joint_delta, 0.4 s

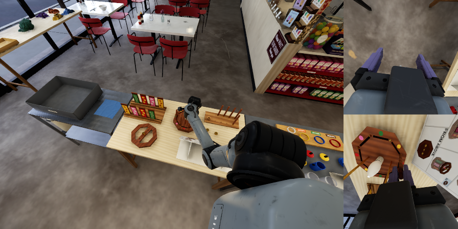R joints 4 8 47 85 42 -94 60, 277 -605 164, 0 0 -100, -50 86 0, 17. L joints -27 16 -20 135 -4 -95 29, 276 169 260, 18 0 -98, 0 -100 0, 94. Torso joints 668. Base. Head -66 55. Camera 190 -66 991, 24 -52 -82, -91 -41 0

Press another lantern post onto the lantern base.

R497503495501501497503515 B500500500
